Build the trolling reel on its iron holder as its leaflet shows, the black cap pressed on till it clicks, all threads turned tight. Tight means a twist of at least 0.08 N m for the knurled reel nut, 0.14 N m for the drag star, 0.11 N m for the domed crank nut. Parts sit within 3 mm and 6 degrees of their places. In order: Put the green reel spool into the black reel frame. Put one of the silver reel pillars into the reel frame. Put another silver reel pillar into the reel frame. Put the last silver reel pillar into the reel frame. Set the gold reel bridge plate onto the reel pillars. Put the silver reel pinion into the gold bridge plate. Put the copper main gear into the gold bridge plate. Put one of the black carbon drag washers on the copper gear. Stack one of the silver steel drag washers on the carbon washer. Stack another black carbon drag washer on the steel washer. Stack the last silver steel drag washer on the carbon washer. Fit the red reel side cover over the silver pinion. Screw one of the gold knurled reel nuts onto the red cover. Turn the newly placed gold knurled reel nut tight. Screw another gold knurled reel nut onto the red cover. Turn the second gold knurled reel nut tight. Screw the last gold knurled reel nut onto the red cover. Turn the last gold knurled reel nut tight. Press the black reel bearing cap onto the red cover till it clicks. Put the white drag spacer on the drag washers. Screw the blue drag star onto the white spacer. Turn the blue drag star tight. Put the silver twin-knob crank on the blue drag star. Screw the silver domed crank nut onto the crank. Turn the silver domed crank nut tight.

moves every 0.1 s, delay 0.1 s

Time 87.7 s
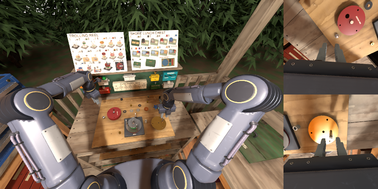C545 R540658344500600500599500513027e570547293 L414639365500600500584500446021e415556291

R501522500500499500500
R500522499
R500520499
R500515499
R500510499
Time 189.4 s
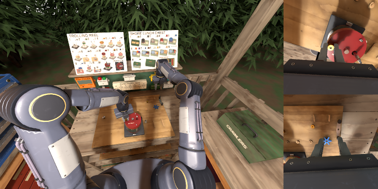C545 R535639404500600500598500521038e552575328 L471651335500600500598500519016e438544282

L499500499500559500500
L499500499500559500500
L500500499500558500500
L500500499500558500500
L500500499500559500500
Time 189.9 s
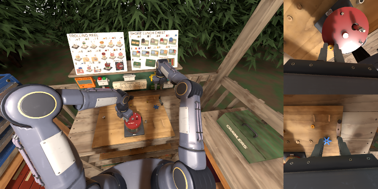C545 R535639404500600500598500521038e552575327 L471651335500600500565500424016e431547285

L500500499500559500500
L500500499500558500500
L500500499500558500500e484510508
L500500499500559500500
L500500499500557500500
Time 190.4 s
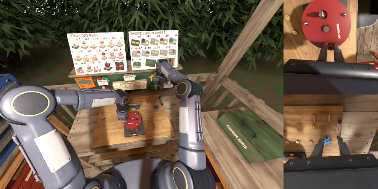C545 R535639404500600500598500521038e552575327 L471651335500600500465500407016e423551288

L500500499500558500500
L500500499500559500500
L500500499500559500500
L500500499500558500500
L500500499500553500500
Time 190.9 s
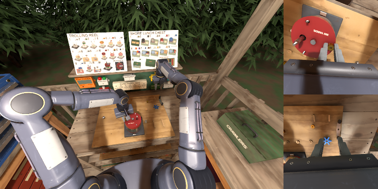C545 R535639404500600500598500521038e552575327 L471651335500600500401500486016e416556291

L500500499500534500500
L500500499500513500500
hold
hold
L499500499500496500510
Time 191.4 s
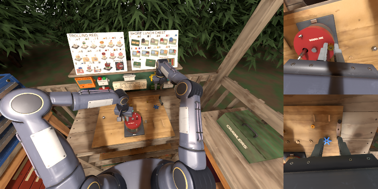C545 R535639404501600500598500521038e552575327 L471651335500600500401500517016e415558292

L499500499500489500509
L499500499500470500500
L500500499500453500500
L501499498500444500500
L500499499500441500500
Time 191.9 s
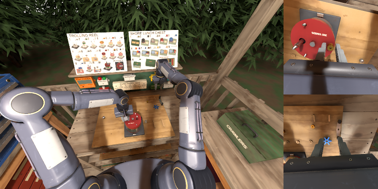C545 R535639404501600500598500521038e552575327 L471651335500600500410500457025e419554290

L500499499500441500500
L500499499500442500500
L500499499500441500500
L500499499500442500500
L500499499500441500500
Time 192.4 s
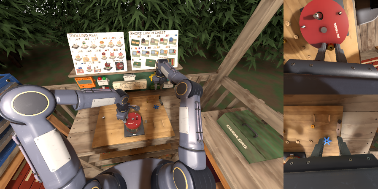C545 R535639404501600500598500521038e552575327 L471651335500600500493500400025e426550287

L500499499500441500500
L500499499500442500500
L500499498500442500500
L500499499500442500500
L500500499500442500500
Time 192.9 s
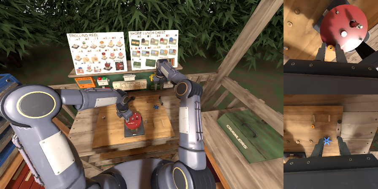C545 R535639404501600500598500521038e552575327 L471651335500600500584500446025e433546284

L499500499500442500500
L499500498500442500500
L500499499500441500500
L500499499500442500500
L500499499500441500500e514497497
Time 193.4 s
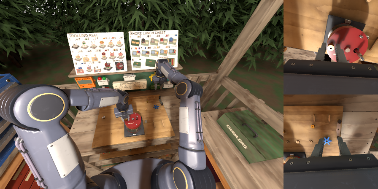C545 R535639404501600500598500521038e552575327 L471651335500600500588500547025e441543281

L500500498500442500500
L500500499500441500500
L500499499500442500500
L499499499500442500500
L499500499500442500500
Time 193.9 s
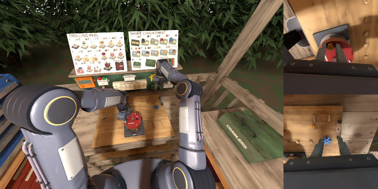C545 R535640404501600500598500521038e552575327 L471651335500600500502500600025e449542278

L500500499500442500500
L500499499500445500500
L500499499500466501500
L499499499500487501500
hold
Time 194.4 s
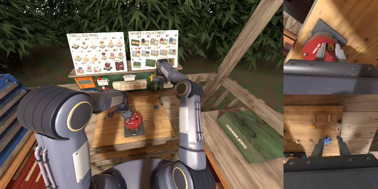C545 R535639404500600500598500521038e552575328 L471651335500600500435500576025e457542276

hold
hold
hold
L500500499500504500475
L500500499500511499500
L500499499500529499500
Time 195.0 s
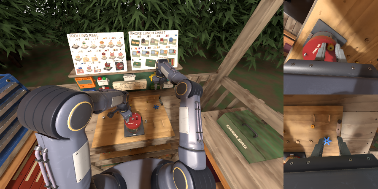C545 R535639404500600500598500521038e552575328 L471651335500600500440500580020e456542276

L499499498500547500500
L499499499501556500500
L499499499500557500500
L499499499500558500500
L499499499500559500500
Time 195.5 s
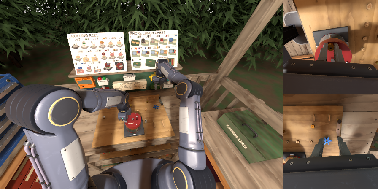C545 R535639404500600500598500521038e552575327 L471651335500600500532500595016e447542279

L499499499500558500500
L499499499500557500500
L499499499500557500500
L499499499500559500500
L499499499500558500500
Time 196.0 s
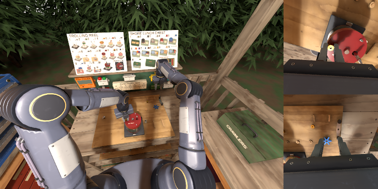C545 R535639404500600500598500521038e552575327 L471651335500600500598500519016e438544282

L499499499500559500500
L500499499500557500500
L500499499500559500500
L500499499500558500500
L500499499500558500500
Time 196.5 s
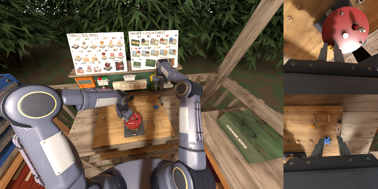C545 R535639404500600500598500521038e552575327 L471651335500600500564500423016e431547285

L500499499500558500500
L500499499500557500500
L500499499500559500500
L500499499500558500500
L500499499500558500500e484511509
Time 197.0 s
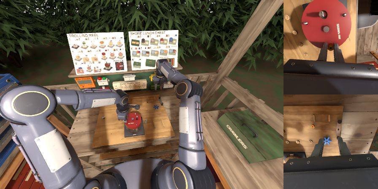C545 R535639404500600500598500521038e552575327 L471651335500600500464500407016e423551288

L500499499500558500500
L500499499500558500500
L500499499500557500500
L500499499500559500500
L500499499500555500500
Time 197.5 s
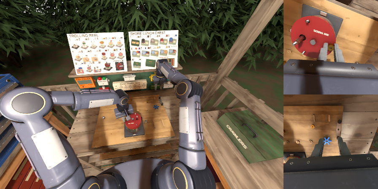C545 R535640404500600500598500521038e552575327 L471651335500600500401500486016e416556292

L500499499500534500500
L500499499500513500500
hold
hold
L499499499500496500510
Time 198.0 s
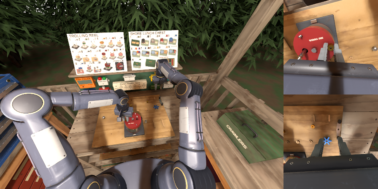C545 R535640404501600500598500521038e552575327 L471651335500600500401500517016e414558293

L499499499500488500509
L499499499500470500500
L500499499500453500500
L500499499500443500500
L500499498500441500500
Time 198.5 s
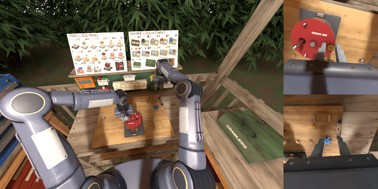C545 R535640404501600500598500521038e552575327 L471651335500600500409500458025e418555291

L499499498500441500500
L500500499500442500500
L500500499500443500500
L500499499500442500500
L500499498500442500500
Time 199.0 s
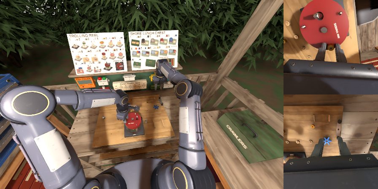C545 R535640404501600500598500521038e552575327 L471651335500600500493500400025e425550287

L500499499500441500500
L500499499500441500500
L499499499500443500500
L500499499500442500500
L500500499500443500500
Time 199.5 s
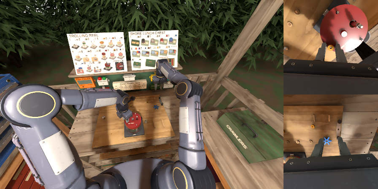C545 R535640404501600500598500521038e552575327 L471651335500600500584500445025e433546284

L500500499500441500500
L499499499500442500500
L500499499500442500500
L500499499500442500500
L500500499500441500500
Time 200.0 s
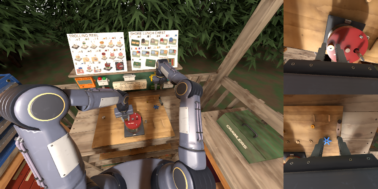C545 R535640404501600500598500521038e552575327 L471651335500600500589500546025e441544281

L500499499500441500500e513499497
L500499499500442500500
L499499499500441500500
L499500499500441500500
L500500499500442500500
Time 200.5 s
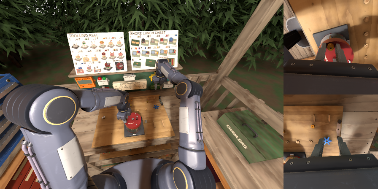C545 R535639404500600500598500521038e552575327 L471651335500600500503500600025e449542278

L500500498500442500500
L500499499500447500500
L499499499500465500500
hold
L499500498500498500500
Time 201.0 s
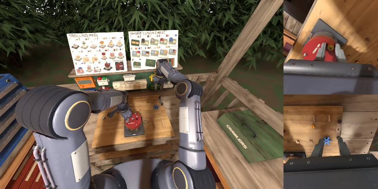C545 R535639404500600500598500521038e552575327 L471651335501600500435501576025e456542276

L500500498
hold
L500499499501501500475
L500499499501504500500
L499499499500511500500
L499499499500529500500
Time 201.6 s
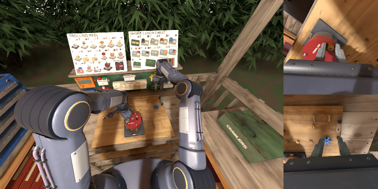C545 R535639404500600500598500521038e552575327 L471651335500600500438500578025e455542276

L499500499500547500500
L500500499500556500500
L500500499500557500500
L500500499500558500500
L500500499500558500500
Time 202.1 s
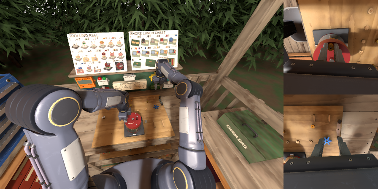C545 R535639404500600500598500521038e552575328 L471651335500600500521500598016e446542279

L500500499500558500500
L500500499500557500500
L500500499500558500500
L500500499500558500500
L500500499500559500500
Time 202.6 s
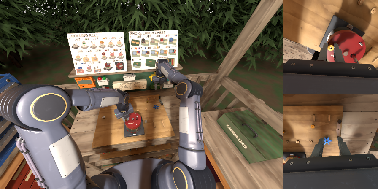C545 R535639404500600500598500521038e552575327 L471651335500600500592500539016e440544281

L500500499499558500500
L499500499499558500500
L499500499500558500500
L499500499500559500500
L499500499500558500500
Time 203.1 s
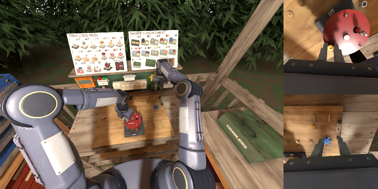C545 R535639404500600500598500521038e552575327 L471651335500600500572500430016e430547285

L499500499500558500500
L499500499500559500500
L499500499500558500500
L499500499500557500500
L499500499500557500500
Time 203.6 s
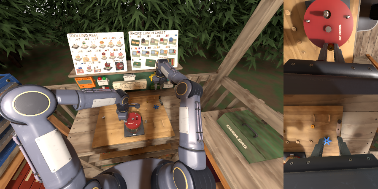C545 R535639404500600500598500521038e552575327 L471651335500600500474500404016e423551288

L499500499500557500500
L499500499500559500500
L499500499500557500500
L499500499500559500500
L499500499500554500500e486514509
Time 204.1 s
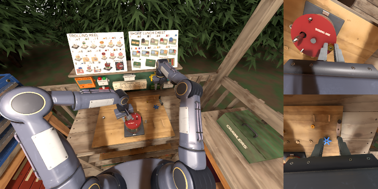C545 R535639404500600500598500521038e552575327 L471651335500600500403500475016e416556291

L500500499500534500500
L500500499500513500500
hold
L500500499500500500500
L500500499500499500510
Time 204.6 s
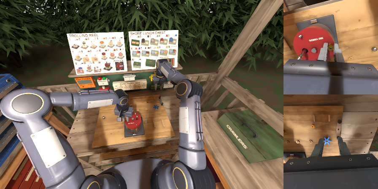C545 R535639404500600500598500521038e552575327 L471651335500600500401500516016e414558293

L499500499500496500509
L499500499500490500500
L500500499500471500500
L501499499500453500500
L500499499500443500500
